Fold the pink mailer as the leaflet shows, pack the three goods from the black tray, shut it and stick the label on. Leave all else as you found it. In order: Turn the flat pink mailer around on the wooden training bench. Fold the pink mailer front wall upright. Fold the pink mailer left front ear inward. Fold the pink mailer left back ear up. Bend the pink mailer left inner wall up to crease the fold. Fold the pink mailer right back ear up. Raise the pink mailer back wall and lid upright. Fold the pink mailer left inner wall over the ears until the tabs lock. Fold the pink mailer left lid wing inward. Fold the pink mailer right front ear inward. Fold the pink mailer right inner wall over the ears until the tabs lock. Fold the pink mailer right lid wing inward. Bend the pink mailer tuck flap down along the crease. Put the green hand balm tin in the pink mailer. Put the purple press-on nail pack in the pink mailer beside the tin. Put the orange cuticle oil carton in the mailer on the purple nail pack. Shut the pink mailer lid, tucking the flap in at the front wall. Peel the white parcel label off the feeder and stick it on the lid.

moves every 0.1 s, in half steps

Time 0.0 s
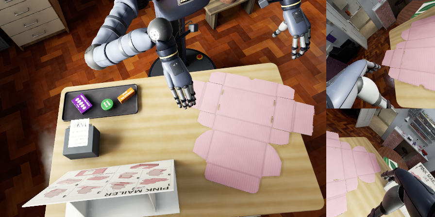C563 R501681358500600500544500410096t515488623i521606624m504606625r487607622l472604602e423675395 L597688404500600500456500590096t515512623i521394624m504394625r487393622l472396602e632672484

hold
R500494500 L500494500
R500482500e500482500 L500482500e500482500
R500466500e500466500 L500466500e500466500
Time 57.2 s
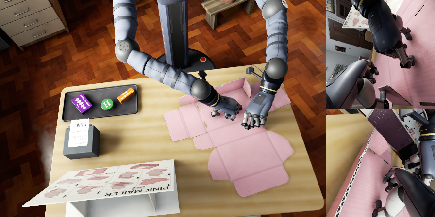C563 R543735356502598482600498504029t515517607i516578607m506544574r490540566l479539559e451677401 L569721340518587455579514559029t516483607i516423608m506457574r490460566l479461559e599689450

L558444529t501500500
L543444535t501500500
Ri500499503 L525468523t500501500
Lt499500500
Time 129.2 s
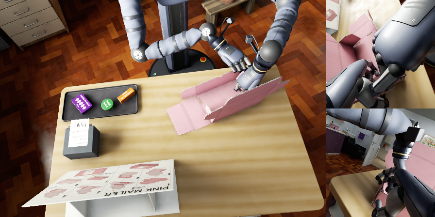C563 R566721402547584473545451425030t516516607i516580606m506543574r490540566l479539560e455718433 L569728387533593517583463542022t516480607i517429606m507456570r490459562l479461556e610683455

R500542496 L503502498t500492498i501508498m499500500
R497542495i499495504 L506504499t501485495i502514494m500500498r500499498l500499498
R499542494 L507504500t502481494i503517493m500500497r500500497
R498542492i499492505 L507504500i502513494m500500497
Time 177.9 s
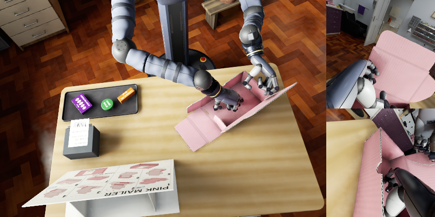C563 R545735364504596473599498510028t516517607i516577607m506544575r490540566l479539559e448677401 L567701361459550424412500547028t516483607i516424607m506457575r490460566l478461559e588718475

Li499496500
Li499496501
hold
Rt503495501i498512504
hold
Rt504495501
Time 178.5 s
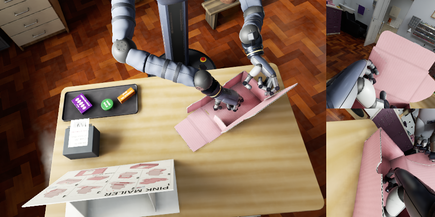C563 R546735364504596473599499510029t516517607i516577607m506544575r490540566l479539559e448677401 L567701361459550424412500547029t516483607i516422608m506457575r490460566l478461559e588718475

hold
Li500498500
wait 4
Ri498512504 Li500498500
Rt504495501
hold
hold
L500508512501504502500
Rt504495502 L490508543501510502500i499499500
L501508562501516502500
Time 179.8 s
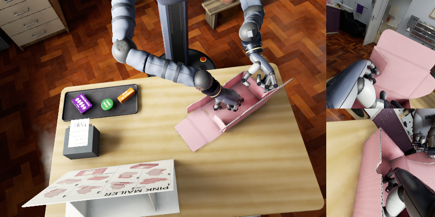C563 R546735364504596473599499511029t516516607i516578607m506544575r490540566l479539559e448677401 L565701366457550425413500550029t516483607i516421607m506457575r490460566l478461559e589719479

L526506564501518502500e561496569
L549506552502518499500e577480569
Rt505495501 L565506536502518499500i500501500e581468564
Ri499510504 L560502532506524494500e588452555
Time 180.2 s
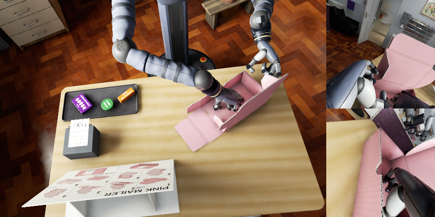C563 R546735364504596473599499510030t516516607i516578607m506544575r490540566l479539559e448677401 L573701379448550431420500561029t516483607i516421608m506457575r490460566l478461559e604716494

L540498537513532486500e592434543
L527494542516536479500
L523492544517536478500
L522492543518536476500
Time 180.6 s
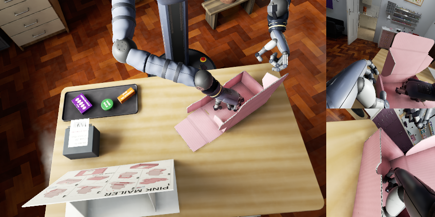C563 R546735364504596473599499511030t516516607i516578607m506544575r490540566l479539559e448677401 L580699391441564451438503579029t516483607i516422608m506457575r490460566l478461559e623700502

L522494543518538476500
Rt505496501i499509504 L522494543519538477500
L522494543517538478500
L517498529513528483500
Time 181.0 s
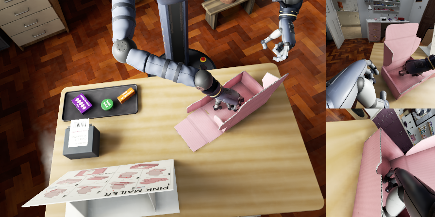C563 R546735364504596473599499511030t516516607i516578607m506544575r490540566l479539559e448677401 L584697403444579476463501593029t516483607i516422608m506457575r490460566l478461559e633684507

L509502508
hold
Rt505497501
hold
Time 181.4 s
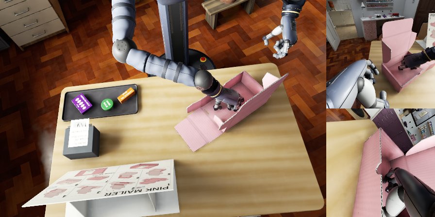C563 R546735364504596473599499511030t516516607i516578607m506544575r490540566l479539559e449677401 L585697405446582481468500595029t516483607i516422608m506457575r490460566l478461559e634681508

R497522499i499508504 L494508485503508494500
R500478500502504503500 L481514476503520482500
R498436501t501499501i500503502e486460487 L473516469501526474500
R490402503t496506499i501491497m500500498r500500499l500501499e478446485 L469514474500528472500
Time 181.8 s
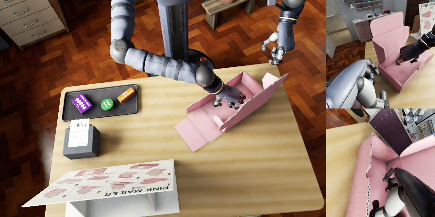C563 R545726364502597474600500509035t520514608i515584611m506544575r490540566l479539559e447673399 L581700400456589490482502598029t516483607i516422608m506457575r490460566l478461559e632684500

R469406511504508500500t496512498i502483494m500500497r500500497l501501498e464454491 L468512481502528471500
R452426514509516499500t497502499i500496498m499500500r500500501l500500501e450464497 L468512481502526471500
R432452510515526498500t500504498i501496498m500499500r499500500l501500500e433474504 L468516477503526473500
R413476509524536498500t499495500i499505501m500500502r500500502l500500501e416486514 L467518475501528474500
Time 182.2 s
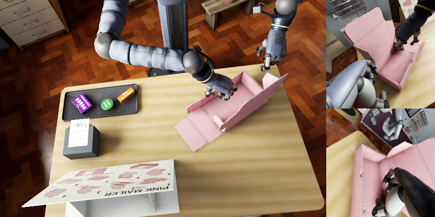C563 R533712367500598482600499494023t516521606i517574607m506543573r490540565l479539559e436664398 L575703396474597499504502600029t516483607i516422608m506457575r490460566l478461559e629686487

R399488510529542497500t500497500e409496523 L465516476500528472500
R397490514529544497500l500500501e408492528 L466514478502528471500
R424492512521532497500 L465516467498528469500
R468498505t500499500 L459520450489532465500
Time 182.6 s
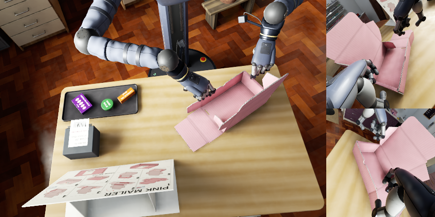C563 R514710370501600499594499467028t516517607i516577608m506544574r490540566l479539560e417663404 L568707389497600501526500596029t516483607i516422608m506457575r490460566l478461559e623686474

R497502499503502501500 L455522438485536462500
L455524434485536462500
L460540440487526470500
L469564446492514482500
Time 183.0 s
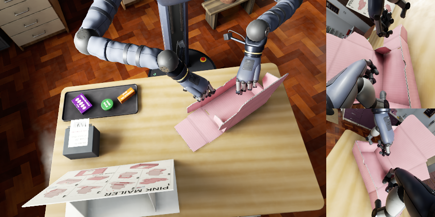C563 R515710369500600500594500467029t516517607i516577608m506544574r490540566l479539560e417663404 L559714375521597490547499588029t516483607i516422608m506457575r490460566l478461559e613686460

L480588461496506493500
L491604477497502499500
L499590491
L502558499
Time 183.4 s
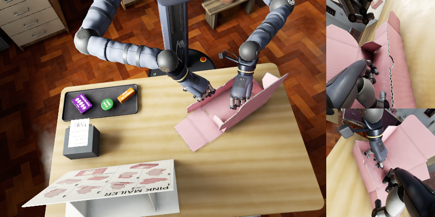C563 R515710369500600500594500467029t516517607i516577608m506544574r490540566l479539560e417663404 L558733370523597488549499587029t516483607i516422608m506457575r490460566l478461559e607693459

L499536503
L499530503
L500536504
L500548504
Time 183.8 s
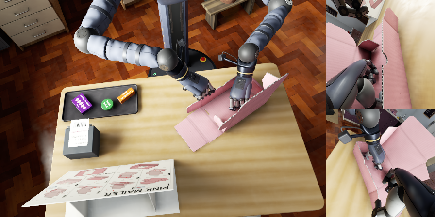C563 R515709370500600499595500467029t516517607i516577608m506544574r490540566l479539560e417663404 L557736370522596486549501587028t514482606i516422606m506457575r490460566l478461559e607695461

L502552503
L503552501t503502501i500500502
hold
R501506490 Lt504503501
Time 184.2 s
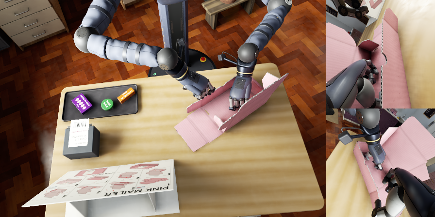C563 R515709371500600499595500467029t516517607i516577608m506544574r490540566l479539560e417663404 L557736370522597486549501587028t514483606i516423606m506457575r490460566l478461559e606695461

Li500500503
Lt505502501
L504552502t505502501
R504506486 Lt506502501e501508509
R504508484
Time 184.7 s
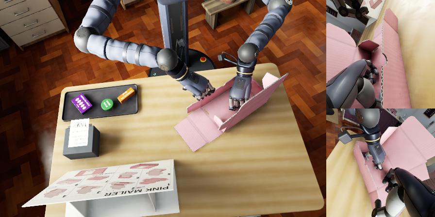C563 R515709370500600499594500467029t516517607i516577608m506544574r490540566l479539560e417663404 L557735370522597486549501587028t514483606i516423607m506457575r490460566l478461559e607695460

R503508485 Li499499503
Lt507502501
R501506490 Li499498503
hold
Lt508503501
R487512498502510496500 Li499497503
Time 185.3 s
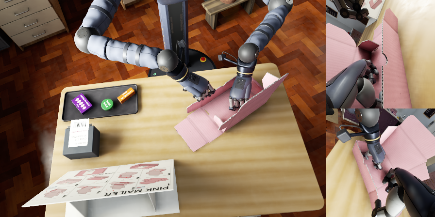C563 R515710369500600499594500467029t516517607i516577608m506544574r490540566l479539560e418663404 L557735370522597486549501587028t514483607i516424607m506457575r490460566l478461559e607694460

R461520513504528486500 Li499497504
R443528526507540480500 Lt508503501
R436528530508542477500 Lt509502501
R450540525505536481500 Lt509502501i499496504
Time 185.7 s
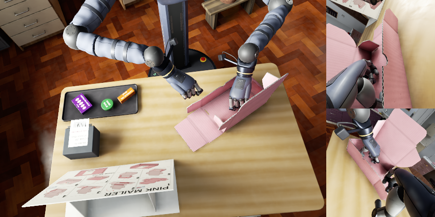C563 R504714376514599501582489444029t516517607i516577608m506544574r490540566l479539560e402666413 L557735370522597486550501587028t514484607i516424607m506457575r490460566l478461559e607694460

R470562515505524488500
R486582504506514494500 Lt510502501i499495504
R495594496503506498500 Li499495503
R499580478
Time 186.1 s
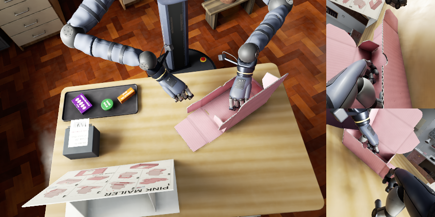C563 R500729379520598501574486434029t516517607i516577608m506544574r490540566l479539560e397673420 L557735370522597486550502587028t515484607i516424607m506457575r490460566l478461559e607694460

R496542449504500502500 Li499494503
R499514431505498504500 Lt511502500
R513504430503496505500e534484467
R528502437502496503500 Lt511503501
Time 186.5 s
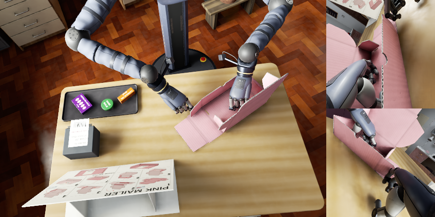C563 R500734368518598503575489435029t516517607i516577608m506544574r490540566l479539560e403673415 L557735370522596486550501587028t515483607i516423607m506457575r490460566l478461559e607694460

R541496444504496502500i500501500 Li499494504
R551492456505498504500
R557486471506504506500 Lt512503501
R559484486508512509500t500502500i500498500
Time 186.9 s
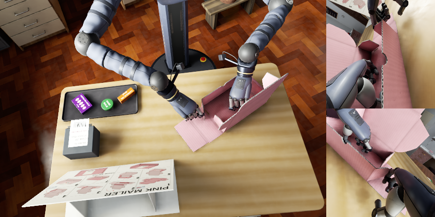C563 R510731360515599506576492435029t516517607i516577608m506544574r490540566l479539560e414673408 L557735370522597486550501587028t515483607i516423607m506457575r490460566l478461559e607694460

R557484499509520511500t500505499i501495499m500500498r500500498l500500498 Li498493504
R554490510508524509500t500508499i501492498m500500497r500500497
R551500519505526504500t501511498i502489497m500500497l501500497
R541504518501522502500i501492498m500500497r500500497l501501497 Lt512503500
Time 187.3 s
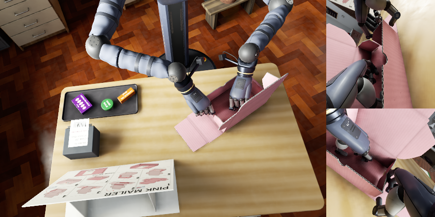C563 R522728364510599509562500421018t515523606i517568606m506544571r490540563l479539557e426674403 L557735370522597486550501587028t516483607i516423607m506457575r490460566l478461559e607694460

R528504512500512500500t502508498i501493498m500500497r500500497
R520504507500506500500t502509498i501495499m500500497l500500498e513498495
R516506504t502509497i501494499m500500497r500500497l500500498
R516506504502500499500t502510497m500500497l500500498 Li498493503
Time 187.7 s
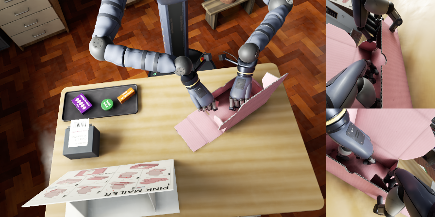C563 R524728367511599508558500418012t515526606i518562604m506544568r490540560l479540555e427674403 L557735370522596486550501587028t516483607i516423607m506457575r490460566l478461559e607694460

R515504503t502500500i499505503m500500504r500500502l500500502 Li498492504
R515504503t502500501i499503503m500499507r500500506l500499505 Lt511504501
R513506502t502501501i499504503m500500504r500500504l500499503
R508508502501500502500t501501500i500499500m500499503r500500504l500499503
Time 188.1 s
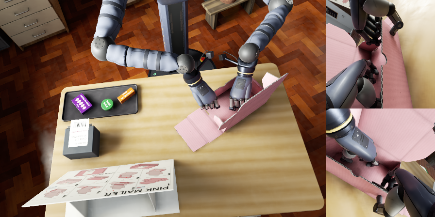C563 R527728369511599508558500418012t517527606i518565607m506544573r490540564l479539558e429674403 L557735370522597486550501586028t516483607i516423607m506457575r490460566l478461559e607694460

R505508501t501505498i501496498m500499500r499500500l501500500
R504508500t501508497i501492497m500500497r500500497l501501498 Lt510504501
R504508500t501511496i501491496m500500497r500500497l501501497
R503508501t501508497i500495498m500500497r500500497
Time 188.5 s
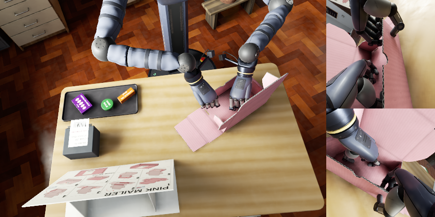C563 R527728370511599508558501418007t516529606i519558605m506544570r490541563l479540556e429675403 L557735370522597486550501587028t516483607i516423607m506457575r490460566l478461559e607694460

R505506501t502509497i501497499m500500497r500500497l500500498
R506506499t502507498i500500501r500500497l500500498 Lt509504501
R508506498t502508497i500499500m500500497r500500497l500500498
R507508496i500499499m500500497r500500497l500501498 Li498491503
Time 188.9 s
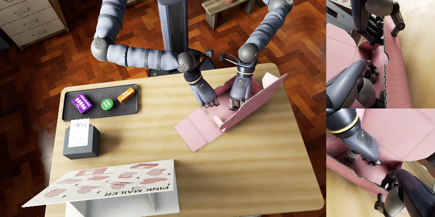C563 R527728371511599509558501419004t516532606i519556604m506546568r490543562l479540554e429675403 L557735370522596486550501587028t516484607i516423607m506457575r490460566l478461559e607694460

Rt502507496i500498499r500500497l500501498
Rm500500497r500500497l500501498
R508510493i500499500m500500497r500500497l500501498
R508508493m500500498r500500498l500500499 Lt508504501
R508504491t501504498i499502502m500498502r500499500l501499502 Li498491503
R506502487t501499500i499507503m500496506r500496504l500499503
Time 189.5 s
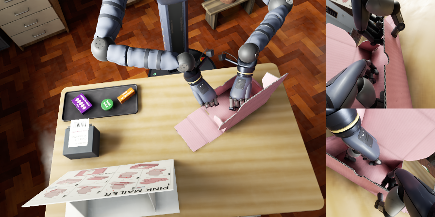C563 R527728371511599509558501419003t517533606i519556605m506547568r490544562l479540553e429675403 L557735370522596486550501587029t515484607i516423607m506457575r490460566l478461559e607694460

R505504485t501498501i499508504m500498505r500497503l500498507
R505506485t501495500i499508502m500499504r500498502l500499505
R503508485i499505501m500499503r500499502
R500508484t501495499i499505500m500499503l501500502
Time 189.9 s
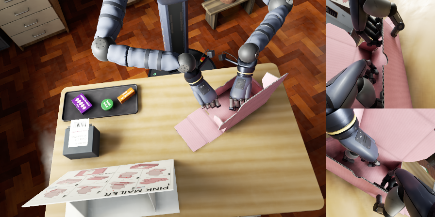C563 R527728370511599508558500418013t518527607i518565608m506545573r490541565l478539558e429675403 L557735370522597486550501587029t515483607i516422607m506457575r490460566l478461559e607694460

R495508484t500496499m500498503
R494508482t499494500i499505500m500498503r500499501
R494508482t499496499m500498503 Lt507504502i498491504
R493508483t499494499i499505500
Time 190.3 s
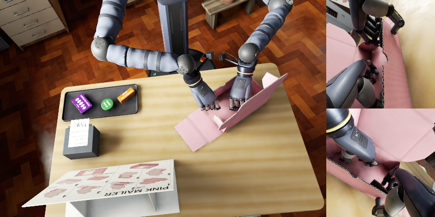C563 R526728368511599508558500418020t517521606i517570608m506543575r490540566l479539560e429674403 L557735370522597486550501587029t515483607i516422607m506457575r490460566l478461559e607694460

R487510482502498499500t500498499
R486510480502496499500t499498500i499504500
R485510479500496500500i500503500
R480512477501490502500t499497501i499504500m500500501
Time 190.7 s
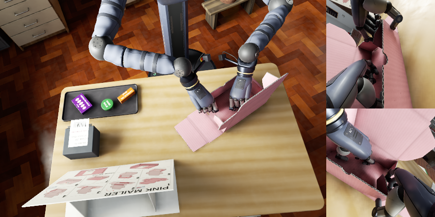C563 R523728365510599508560500420025t516519606i516575608m506542576r490540566l479539560e427674403 L557735370522597486550502587029t515483607i516422607m506457575r490460566l478461559e607694460

R470512471503480501500
R472480472502480499500i500502500m500501498 Li499492504
R486432480e481456495
R498426489 Lt506505502
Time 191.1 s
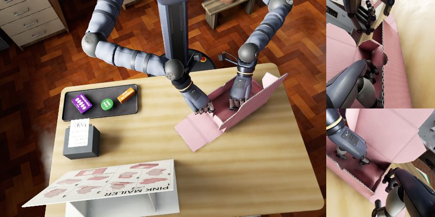C563 R518718362510599509568500427029t516516607i516577608m506543575r490540566l479539560e422668403 L557735370522597486550502587029t515484607i516422608m506457575r490460566l478461559e607694460

R503464494
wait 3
Lt506504502
Li499491503
hold
R502508492
hold
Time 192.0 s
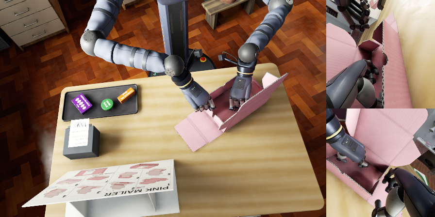C563 R519716362510599510568500427029t516516607i516577608m506543575r490540566l479539560e422666402 L557735370522597486549502587029t515484607i516422608m506457575r490460566l478461559e607694460

hold
hold
R479512456495480499500
R457516418487460498500 Lt505504502
R445518402485454497500
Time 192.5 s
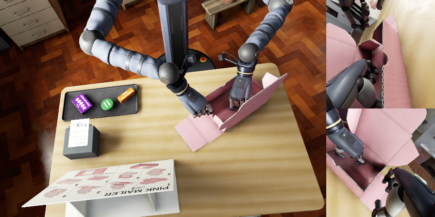C563 R514717354509599506578497438029t516516607i516577608m506543575r490540566l479539560e421666403 L557735370522597486549502587029t515483607i516422607m506457575r490460566l478461559e607694460

R448518403486454496500 Li499492503
R448520403486454499500
R452526410486458499500
R467558438491472501500
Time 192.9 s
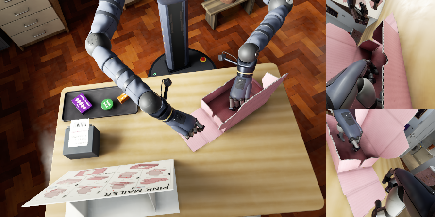C563 R502720335510599499594490467029t516516607i516577608m506543575r490540566l479539560e426670402 L557735370522597486549502587029t515483607i516422607m506457575r490460566l478461559e607694460

R482588469498490504500
R493586488
R500562493
R502536492
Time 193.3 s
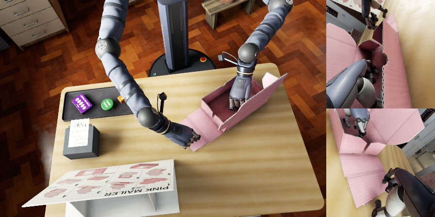C563 R500735332509600498596491472029t516516607i516577608m506543575r490540566l479539560e432677403 L557735370522597486549502587029t515483607i516422607m506457575r490460566l478461559e607694460

R503516494
R508512498
R513512499
R517512502t501500500 Li499493503
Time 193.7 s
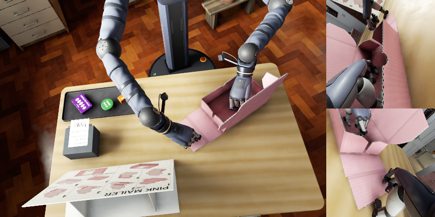C563 R501735333508600497595491472029t515516607i516577608m506543575r490540566l479539560e433677403 L557735370522597486549502587029t515483607i516422607m506457575r490460566l478461559e607694460

R518512503e499496498
hold
R513512499t504501500
Rt505501500
hold
